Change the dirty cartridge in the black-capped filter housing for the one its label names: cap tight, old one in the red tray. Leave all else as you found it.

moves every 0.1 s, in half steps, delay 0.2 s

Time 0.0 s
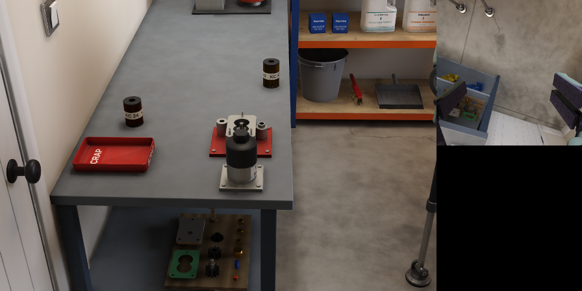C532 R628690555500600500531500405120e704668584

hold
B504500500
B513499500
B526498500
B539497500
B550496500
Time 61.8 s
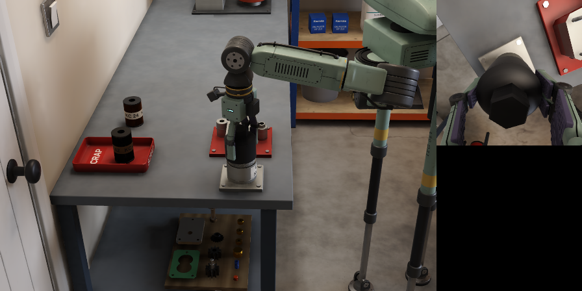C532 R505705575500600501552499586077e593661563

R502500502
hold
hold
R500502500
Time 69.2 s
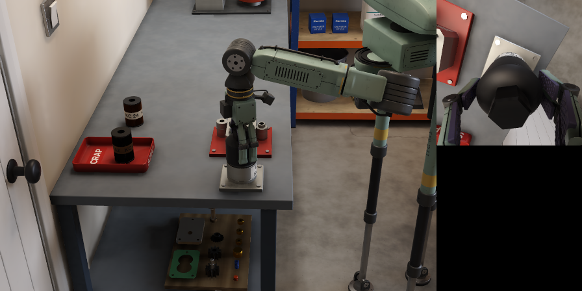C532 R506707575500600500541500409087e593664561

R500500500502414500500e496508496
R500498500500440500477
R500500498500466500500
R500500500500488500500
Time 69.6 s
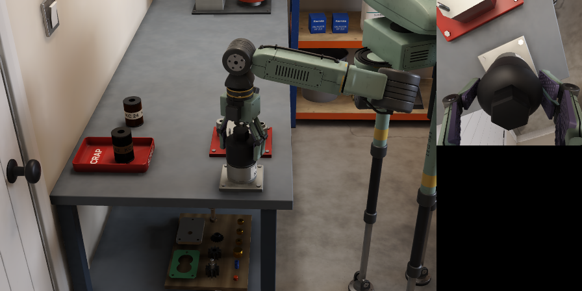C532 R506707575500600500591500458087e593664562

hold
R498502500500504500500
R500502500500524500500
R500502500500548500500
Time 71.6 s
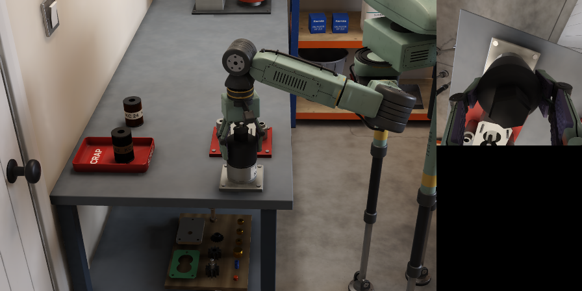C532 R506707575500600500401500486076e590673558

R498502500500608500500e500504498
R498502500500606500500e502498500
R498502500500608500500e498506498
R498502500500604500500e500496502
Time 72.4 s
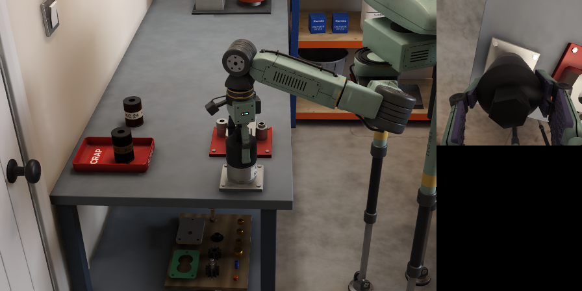C532 R506707575500600500483500599076e590674558

hold
R498502500500500500510
hold
R498502500500496500500
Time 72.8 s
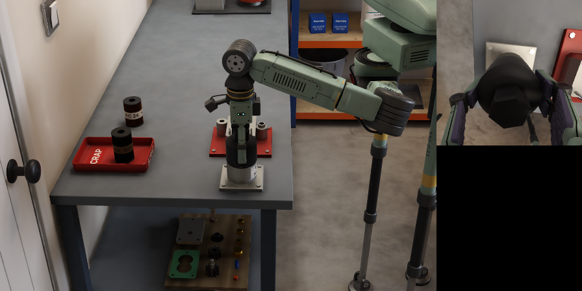C532 R506707575500600500498500600076e590675558

R500500500500492500500
R500498500500474500500
R500498500500452500500
R500500500500426500500e511474507
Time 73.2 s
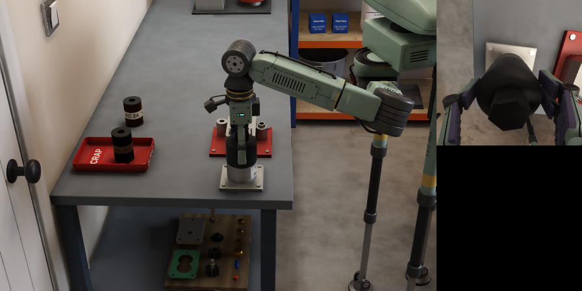C532 R505707575500600500496500600086e590675558

R502500500500404500500
R502500500500396500500e513468511
R500500500500394500500e513462515
R500500500500392500500
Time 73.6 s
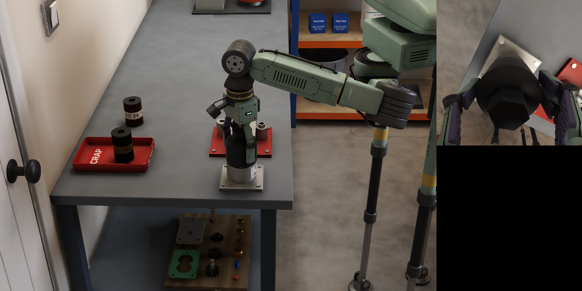C532 R505707575500600500446500584086e591670559

R500500500500396500500e504492504
R500500500500394500500
R500500500500392500500e500504498
R500498500500392500500
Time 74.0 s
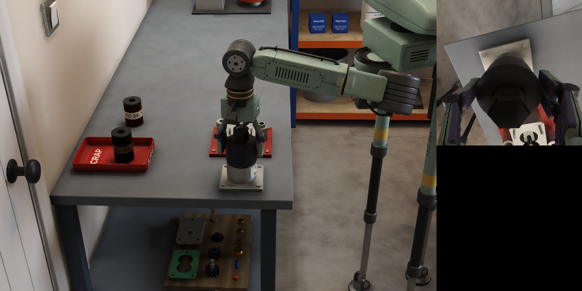C532 R506707575500600500402500521086e593665561

R500500500500394502500e500504498
R500500500500392500500
R500500500500396500500e498504498
R500500500500394500500
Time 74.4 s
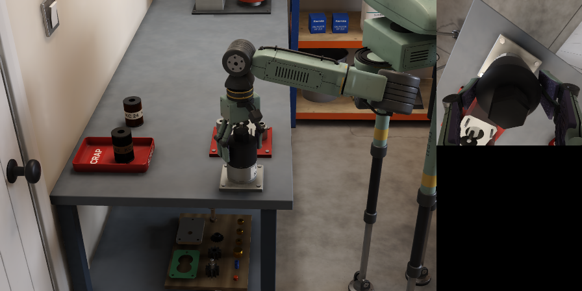C532 R505707575500600500417500444086e593664561

R500502502500394500500e500506498
R500500500500396500500
R498500500500392502500e500508496
R500498500500394502500
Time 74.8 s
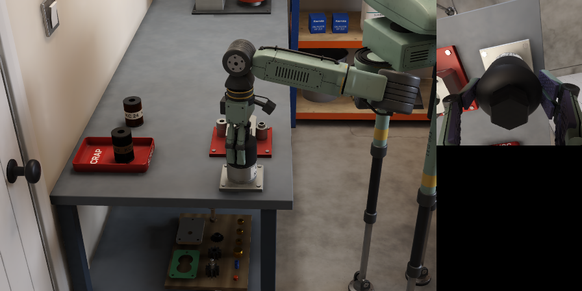C532 R506707575500600500481500402086e593664561

R500500500502394500500e500498500
R500500500502392500500e500496502
R500502500500398500500e500502500
R500500500500414500500e498506498
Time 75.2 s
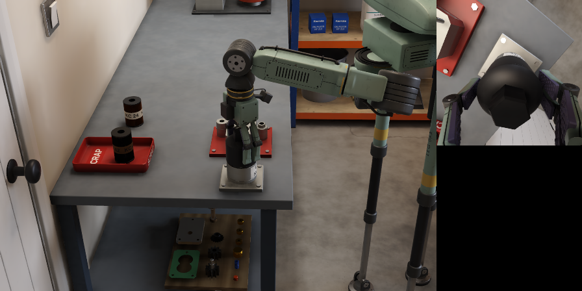C532 R506707575500600500557500418086e593664561

R500500500500438500477
R500500500500464500500
hold
hold
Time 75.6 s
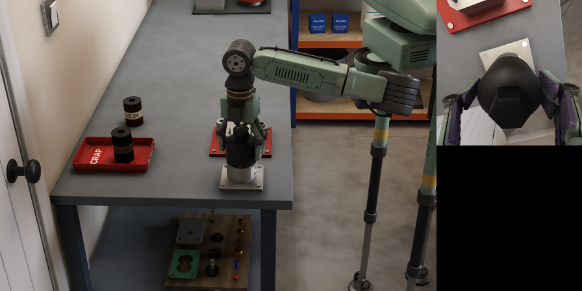C532 R505707575500600500595500468086e593664561

R500500500500506500500
R500500500500524500500
R500500500500548500500
R500500500500576500500e493526489
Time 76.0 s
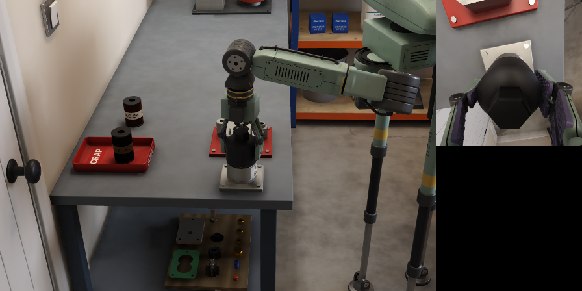C532 R506707575500600500596500472077e593664562

R500500500500596500500
R498502500500606500500e489532489
R498502500500606500500
R498502500500606500500e496512496
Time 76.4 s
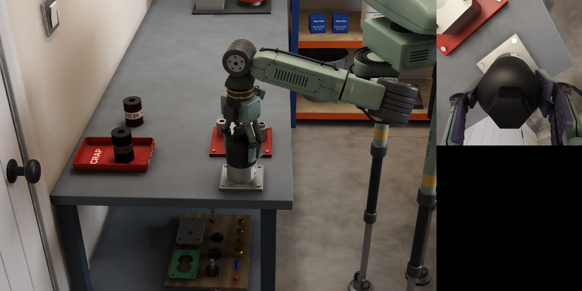C532 R506707575500600500576500435076e592670559

R498502500500606500500e500500500
R498502500500604500500e498504498
R498502500500606500500e500494502
R498502500500608500500
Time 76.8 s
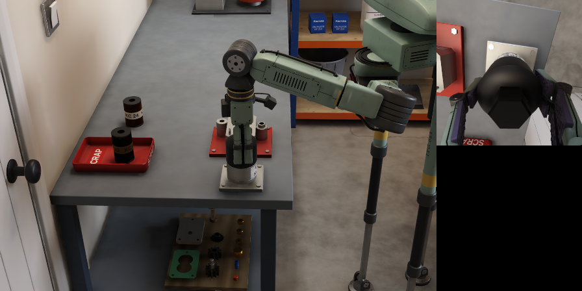C532 R506707575500600500496500400076e591673558

R498502500500608500500e500496502
R498502500498606500500e500494502
R498502500498608500500e500494502
R498502500500608500500e500494502
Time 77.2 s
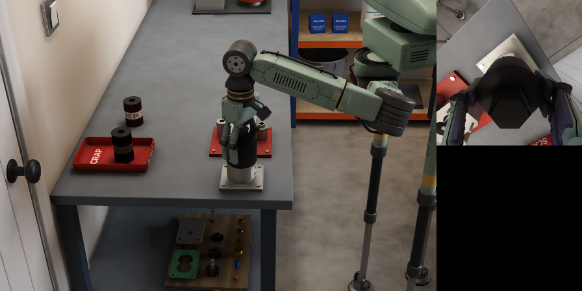C532 R506707575500600500426500432076e590674558

R498502502500608500500
R498502502500604500500e500500500
R498502502500608500500e500494502
R498502502500608500500e502494502
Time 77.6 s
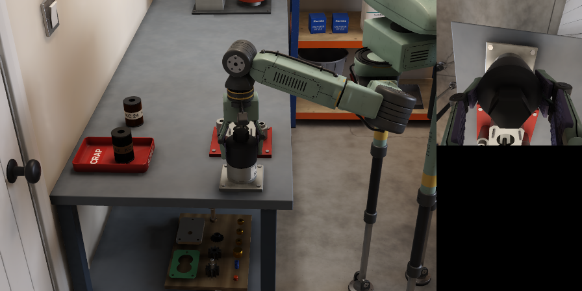C532 R506707575500600500400500506076e590674558

R498502502500608500500e500498500
R498502502500606500500
R500502502500602500500e492520495
R500502502500586500500e502496502
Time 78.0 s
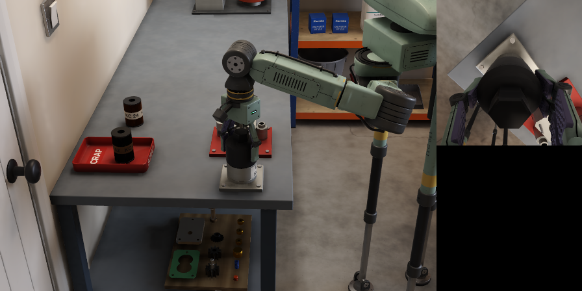C532 R506708575500600500435500576076e590673558

R500502502500566500500e506488503
R500500502500534500500
R500500502500512500500
hold
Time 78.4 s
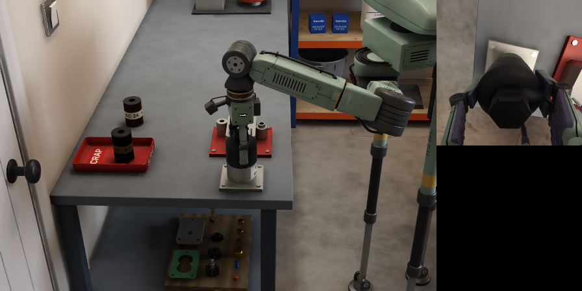C532 R505708575500600500493500600076e590674558

hold
R500500502500498500510
hold
hold
